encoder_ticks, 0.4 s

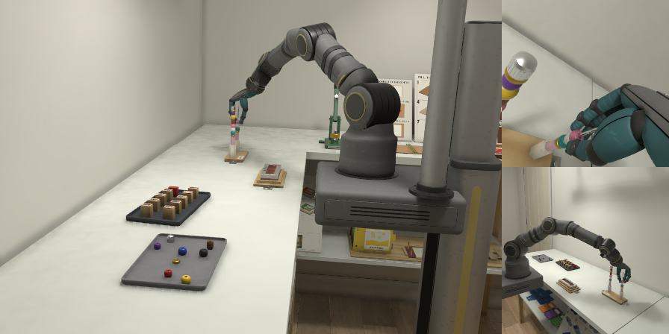R joints 49 51 -16 60 45 45 -58, 442 -475 919, 0 0 -100, 91 -41 0, 9, tips 13 28 105, 20 50 106, 5 50 106. Torso joints 517. Base. Camera 182 1262 1174, 12 -97 -23, -99 -13 3
2607,2623,1870,2735,2563,2562,1394,9,13,28,105,20,50,106,5,50,106,517,0,0,2048

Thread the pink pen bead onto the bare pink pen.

2607,2622,1870,2736,2563,2563,1393,13,13,27,105,20,51,106,5,52,106,517,0,0,2048
